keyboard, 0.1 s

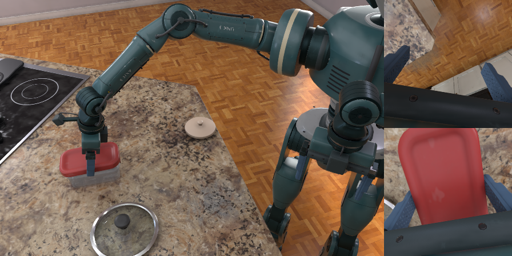R -309 739 698, -21 98 -4, -22 -1 97, 97. L 276 570 462, 0 100 0, 89 0 -46, 110. Camera 821, -1 67 75, 100 2 0

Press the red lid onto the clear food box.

R> d2 f1 i1 x12
